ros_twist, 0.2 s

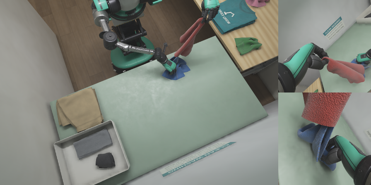R 643 117 20, 4 4 -100, 73 68 5, 15, tips 16 33 123, 21 64 125, 4 63 125, -13 58 122, -27 60 109. L 584 282 426, 29 -7 -95, -93 23 -30, 0, tips 16 -43 122, 24 -56 126, 5 -56 125, -13 -50 121, -28 -52 110. Base. Camera 1059 -291 1206, -27 9 -96, 38 92 -2

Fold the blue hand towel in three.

right_twist: {linear: {x: 0.000, y: 0.000, z: 0.000}, angular: {x: 0.00, y: 0.00, z: 0.00}}
right_gripper: {position: 0.018}
right_thumb: {thumb_x: 0.000, thumb_y: 0.000, thumb_z: 0.000}
right_index: {index_x: 0.000, index_y: 0.000, index_z: 0.000}
right_middle: {middle_x: 0.000, middle_y: 0.000, middle_z: 0.000}
right_ring: {ring_x: 0.000, ring_y: 0.000, ring_z: 0.000}
right_little: {little_x: 0.000, little_y: 0.000, little_z: 0.000}
left_twist: {linear: {x: 0.000, y: 0.000, z: 0.000}, angular: {x: 0.00, y: 0.00, z: 0.00}}
left_gripper: {position: 0.000}
left_thumb: {thumb_x: 0.000, thumb_y: 0.000, thumb_z: 0.000}
left_index: {index_x: 0.000, index_y: 0.000, index_z: 0.000}
left_middle: {middle_x: 0.000, middle_y: 0.000, middle_z: 0.000}
left_ring: {ring_x: 0.000, ring_y: 0.000, ring_z: 0.000}
left_little: {little_x: 0.000, little_y: 0.000, little_z: 0.000}
cmd_vel: {linear: {x: 0.000, y: 0.000}, angular: {z: 0.00}}
